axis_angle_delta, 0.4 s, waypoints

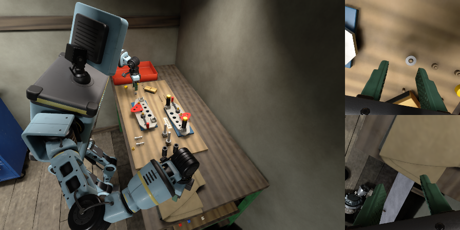R 508 -415 204, 0 0 -100, 52 86 0, 52. L 266 478 96, 0 0 -100, -35 94 -1, 42. Base. Camera 401 -733 903, 11 74 -67, 99 -8 9

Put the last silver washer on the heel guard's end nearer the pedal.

right position: 0.0 0.0 0.0
left position: -0.3 1.9 -2.8; rotation: 0.02 -0.01 1.00 4.0
base: 0.0 0.0 0.0
